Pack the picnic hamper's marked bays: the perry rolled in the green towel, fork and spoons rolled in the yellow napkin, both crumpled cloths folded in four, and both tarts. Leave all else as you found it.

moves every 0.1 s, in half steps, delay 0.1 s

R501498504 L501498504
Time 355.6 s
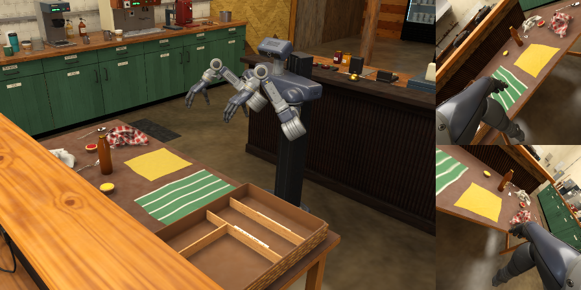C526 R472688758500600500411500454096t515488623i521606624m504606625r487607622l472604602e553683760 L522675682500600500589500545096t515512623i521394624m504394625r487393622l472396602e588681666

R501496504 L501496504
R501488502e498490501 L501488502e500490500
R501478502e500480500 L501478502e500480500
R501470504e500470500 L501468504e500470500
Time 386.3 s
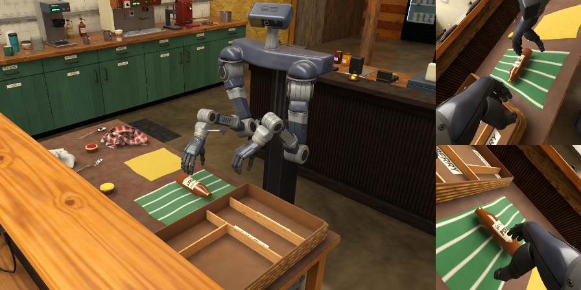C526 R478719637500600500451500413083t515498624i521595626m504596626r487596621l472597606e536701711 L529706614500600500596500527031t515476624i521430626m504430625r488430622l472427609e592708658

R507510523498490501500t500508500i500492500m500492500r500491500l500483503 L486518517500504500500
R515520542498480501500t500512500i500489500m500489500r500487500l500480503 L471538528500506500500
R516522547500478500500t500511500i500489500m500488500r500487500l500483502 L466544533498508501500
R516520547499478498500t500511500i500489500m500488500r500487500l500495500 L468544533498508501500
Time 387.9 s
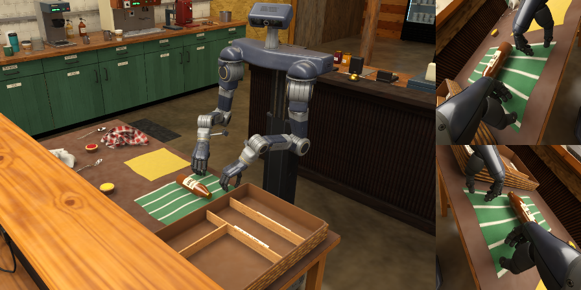C526 R485735657500600500483500401031t515524625i521569625m504570625r488571621l473573609e505705756 L517735625500600500598500519031t515476624i521430626m504430625r488430622l472427609e597707677

L501504502
L501500502500502500500
L502500501
hold
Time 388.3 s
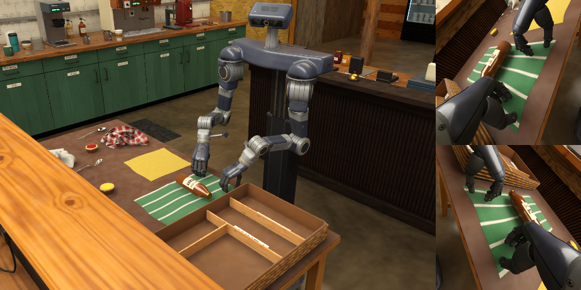C526 R485737657500600500483500401031t515524625i521570625m504570625r488571621l473573609e504705756 L517737625500600500598500518031t515476624i521430626m504430625r488430622l472427609e597707677

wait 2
R502500499
R501500498 L502502499
hold
Li500500499
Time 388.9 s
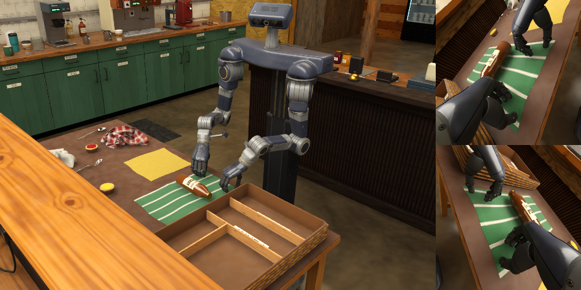C526 R485737657500600500483500401031t515524625i521570625m504570625r488571621l473573609e504705756 L517737625500600500598500518031t515476624i521430626m504430625r488430622l472427609e597707677

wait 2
R502500501 L502502501
R502502501 L502504501
R502504499 L502506499i500500501
R502506499 L502508499
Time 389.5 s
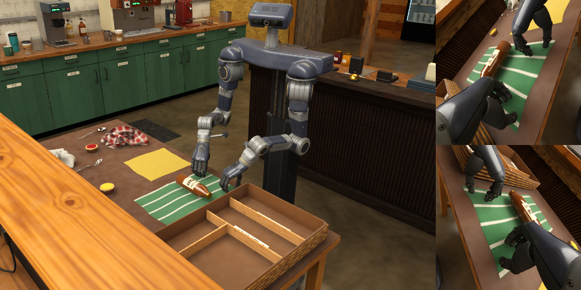C526 R485737657500600500484500401031t515524625i521570625m504570625r488571621l473573609e504705756 L517737625500600500598500518031t515476624i521430625m504430625r488430622l472427609e597706677

Li500499500r500502500l500503500
Lt501495499i500501500m500501500r500505500l500506500
Rt502500499 Lt501491499i500503500m500502500
hold
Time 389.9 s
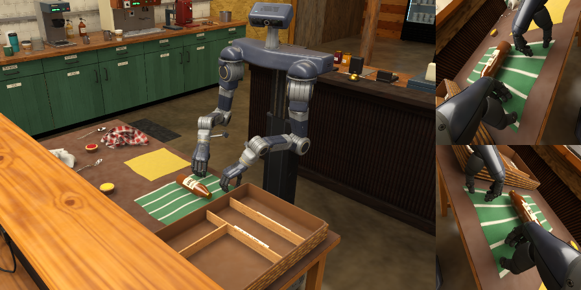C526 R485737657500600500483500401031t514524624i521570625m504570625r488571621l473573609e504705756 L517737625500600500598500518029t515474624i521430625m504431625r488433622l472431610e597707677

Rt502500500 L502508501m500502500r500502500
Rt501499500 Lt500499500m500502500r500502500l500502500
Rt501504500i500498500m500499500r500494500l500494500 Lt499501500r500503500l500503500
Rt501512498i500494499m500497500 Lt500497499i500504499m500503499
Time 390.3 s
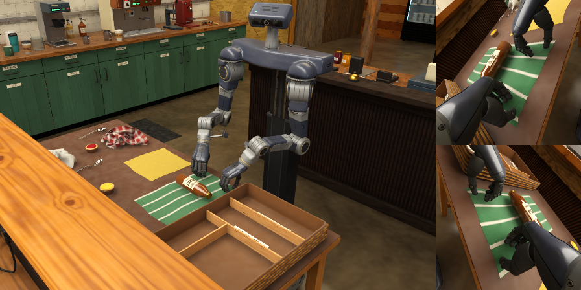C526 R485737657500600500484500401031t515523624i521569625m504570625r488571621l473572609e504705756 L516737625499600499598501518021t516468623i521432625m504433625r488436622l472434610e597706677

Rt503526492i500487496m500494498 Lt501483494i500511497m500506498
Rt504537484i499479493m500489496r500497500l500497500 Lt503470487i499518495m500510497
Rt504529486i499482494m501489497r500497500l500497500 Lt504469484i499520493m500510496
Rt502517492m501491498r500496500l500496500 Lt503481489i499516494m500508497r500502500l500502500
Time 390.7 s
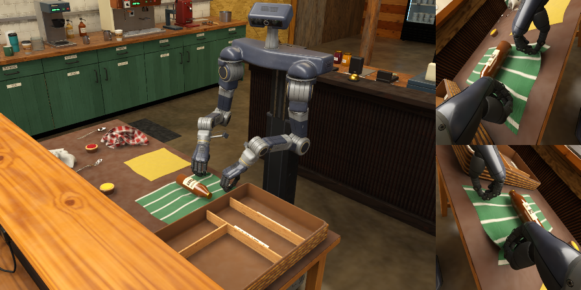C526 R485738657500600500484500401000t517550616i520557622m504561622r488564621l473566609e504705756 L516737625500600500598501518000t517448616i521441623m504441623r488438622l472436609e597707677

Rt503514493i500485495m500494499r500495500l500495500 Lt498518509i501497503m500497504r500504500l500505500
Rt503515492i500483494m500495499r500495500l500495500 Lt498516509i501493502m500498504r500505500l500506500
Rt499486508i500502502m499502504r500496500l500495500 Lt499512508i501493502m500500503r500505500l500506500
Rt499487508i499501502m500502504r500495500l500495500 Lt500501502m500503501r500505500l500506500
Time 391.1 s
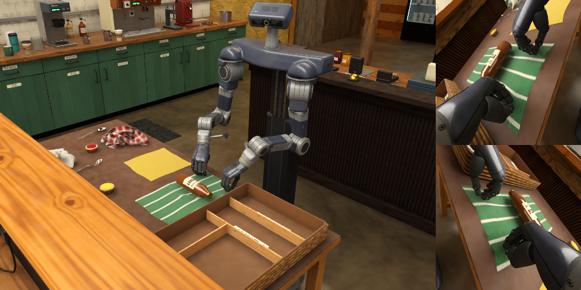C526 R485737657500600500483500401000t516552617i523556623m504555622r488558621l473560609e504705756 L517737625500600500598500518004t515460623i521439624m504443624r488442622l472441610e597706677

Rt499490507i499500502m500500503r500496500l500495500 Lt500498501m500504501r500505500l500506500
Rt500499502i500498501m500497501r500495500l500495500 Lt500496500m500505500r500505500l501506500
Rt500503501i500497501m500496501r500495500l500495500 Lt500496500m499500500r500505500l501505500
R500500500500500500500t500504500i500495500m500495500r500495500l500494500 L500500500500500500500t500496500m500499500r500505500
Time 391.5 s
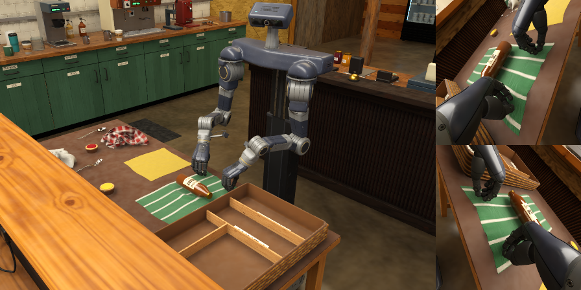C526 R485737657500600499483499401000t515542624i521555625m504554625r487553622l473554609e504705756 L517737625500600499598500518001t515457624i521435625m504446625r488448622l472449610e597706677

Rt500505500i500494500m500495500r500495500 Lt500496500
Ri500493499m500494500 Lt502486494i499508498m501506498r500495500l500493499
Rt501509496i499493497m500497498 Lt504472484i499517495m501510496l500493500
Rt503528488i498483493m501491496 L502500501t506462476i499523491m501515493r500497500l500497500
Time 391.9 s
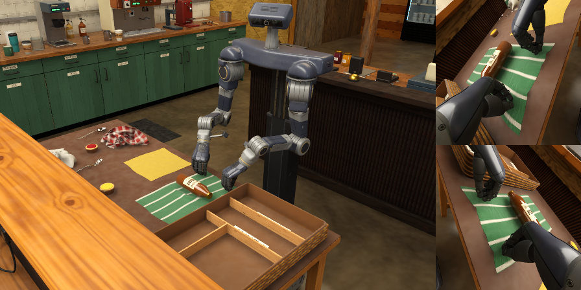C526 R485737656500600499483499401000t515543626i522552626m504549626r487547622l473549609e504705756 L516737625500600499598500518000t516449622i521438625m504446625r488449622l473447609e597707677

Rt506543477i497476488m501488493 Lt504468479
Rt507546474i495477488m501487494 Lt504471481m500510495
Rt506541475i494480489m501488493
Ri496478488m501487493 Lt503472481
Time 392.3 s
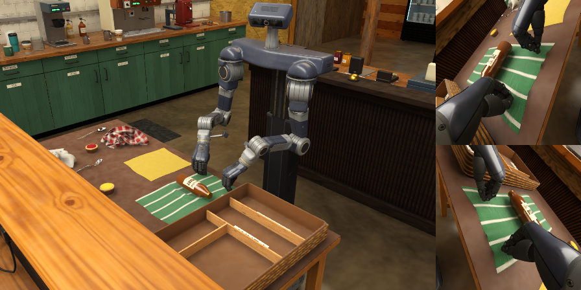C526 R485737656500600499483499401000t513550623i522548625m504548625r487547622l473549609e504705756 L516737625500600499598500518000t517443620i522437625m506451624r488448622l473446609e597707677

hold
hold
hold
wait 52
R502492501 L502492501
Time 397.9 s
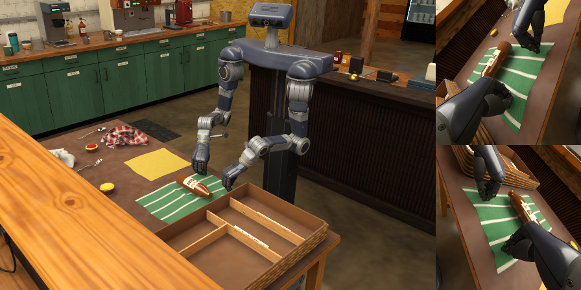C526 R485737657500600499483499401000t513550623i522548625m504548625r487547622l473549609e504705756 L516737625500600499598500518000t517443620i522437625m506451624r488448622l473446609e597707677

R502486501 L502486501
L500488500
R502496499i496477487
hold
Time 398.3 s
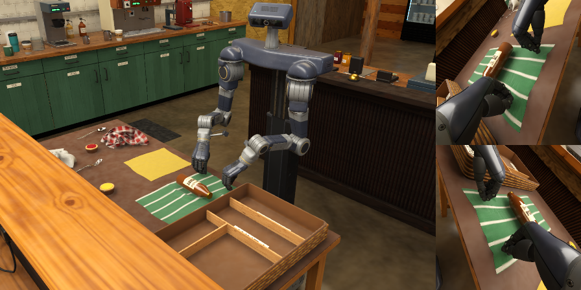C526 R485735657500600499483499401000t513550623i522548625m504548626r487547622l473549609e505705755 L516735625500600499598500518000t517443620i522437625m506451624r488448622l473446609e597707676

R501498502t501495501i500502501m500503500r500504500l500502500 Lt503477483i498520493m498508496
Rt501492500i500503501l500504500 Lt501484488i498515495m498506497
Rt500493500i501503501m499503500l499504500 Lt501490492i499512497m499503499
R500500500500504500500t500488501i501508502m499508502r499507501l499507501 L502500499500496500500t501502498i499505498m499494502r500494501l499494501
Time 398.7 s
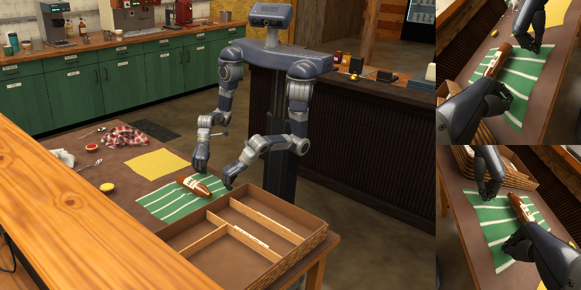C526 R485735657500600499483499401000t513548623i522550626m503550625r487550621l473551609e505705755 L516735625500600499598500518000t515442619i522437625m504455622r488448622l473446609e597707676

R498500499498508501500t500476502i503522504m498516502r500515501l498516502 L503500497501492502500t499525504i500492501m499478504r499482501l498485501
R498498499498508501500t500468501i503527501m499524501r500524501l499525500 L503498497501492502500t498542505i501481501m499467504r500477500l499475500
R498498501500508500500t500476499i501523499m500523500r501524499 L503498495498492501500t498538504i500481501m500472502r500479499l500482500
R498498499500510500500i498512498m502515499l501511499 L503498495498490501500t499524501m501485500l501488499
